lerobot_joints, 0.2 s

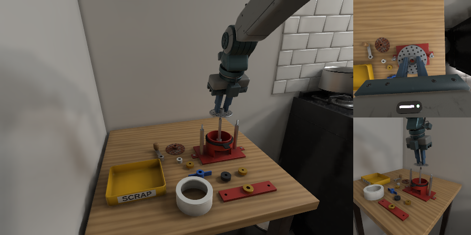R joints 29 22 22 97 -7 42 -5, 622 -104 182, 34 -1 -94, -1 -100 0, 20. Torso joints 454. Camera 93 159 407, 90 -18 -41, -22 -98 -4
{"j1.pos": 28.8, "j2.pos": 22.1, "j3.pos": 21.7, "j4.pos": 97.4, "j5.pos": -7.5, "j6.pos": 42.5, "j7.pos": -5.1, "grip.pos": 18, "t1.pos": 453.6}

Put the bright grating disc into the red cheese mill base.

{"j1.pos": 28.7, "j2.pos": 22.6, "j3.pos": 21.5, "j4.pos": 98.1, "j5.pos": -7.7, "j6.pos": 41.4, "j7.pos": -4.9, "grip.pos": 10, "t1.pos": 453.6}
